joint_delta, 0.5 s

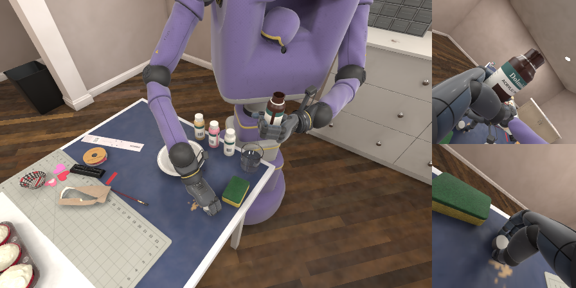R joints 27 38 -41 70 59 -37 -21, 509 -311 17, 0 0 -100, 87 50 0, 27, tips 17 18 106, 26 60 107, 7 60 107. L joints 36 2 -53 78 107 -22 14, 451 -172 306, -35 -94 5, -94 35 0, 1, tips 18 -16 106, 26 -32 88, 7 -32 88. Torso joints 429. Camera 870 -346 689, -68 11 -72, 16 99 1

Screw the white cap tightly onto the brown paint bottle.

R530543492559585430406483t501518495i500487496m500493498 L500500500500500500501499t501488499i500509489m500509489
